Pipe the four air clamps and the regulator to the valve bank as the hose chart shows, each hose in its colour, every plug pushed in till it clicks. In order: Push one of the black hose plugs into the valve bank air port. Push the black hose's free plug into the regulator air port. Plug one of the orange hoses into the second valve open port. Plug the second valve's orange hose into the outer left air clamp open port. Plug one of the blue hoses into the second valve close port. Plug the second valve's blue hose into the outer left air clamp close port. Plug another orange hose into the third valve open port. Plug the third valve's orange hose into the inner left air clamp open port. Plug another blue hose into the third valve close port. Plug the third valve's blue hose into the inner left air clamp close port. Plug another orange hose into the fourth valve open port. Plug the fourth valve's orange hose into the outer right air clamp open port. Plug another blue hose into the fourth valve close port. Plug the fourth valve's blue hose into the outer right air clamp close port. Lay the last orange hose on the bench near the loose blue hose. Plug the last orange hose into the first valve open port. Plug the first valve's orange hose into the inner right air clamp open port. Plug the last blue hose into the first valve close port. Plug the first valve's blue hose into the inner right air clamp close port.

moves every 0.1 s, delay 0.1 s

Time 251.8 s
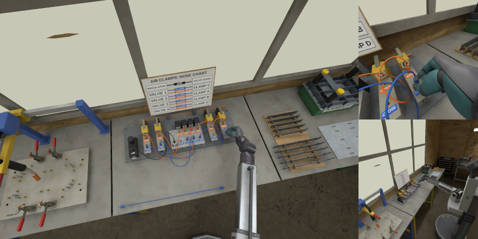C562 R574770372443574536560508579000t513539623i516563622m507533571r492529564l483531556e582732306

R500503500
hold
Rt503513495i502489498
Rt502515494i502486497
Rt502517493i502484496
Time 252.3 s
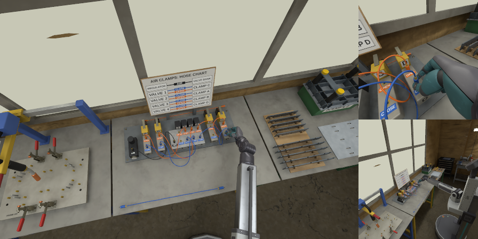C562 R575770372443574536560508579000t514540623i516563622m507533571r492529564l483531556e582733306

Rt503519491i503482495
Rt504521490i503481494
Rt504522490i503479494
R500500501
hold
